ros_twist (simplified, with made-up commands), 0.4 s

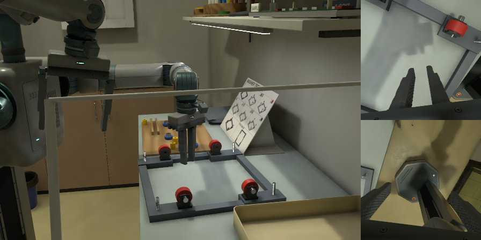R 334 -225 355, -21 0 -98, -85 -50 18, 128. L 550 120 127, 0 0 -100, -60 -80 0, 26. Base. Camera 710 -953 594, -16 94 -29, 99 16 -3

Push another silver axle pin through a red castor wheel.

right_twist: {linear: {x: 0.000, y: 0.001, z: 0.000}, angular: {x: 0.00, y: 0.00, z: 0.00}}
right_gripper: {position: 0.128}
left_twist: {linear: {x: -0.029, y: 0.276, z: 0.000}, angular: {x: 0.02, y: 0.00, z: 0.96}}
left_gripper: {position: 0.026}
cmd_vel: {linear: {x: 0.000, y: 0.000}, angular: {z: -0.002}}
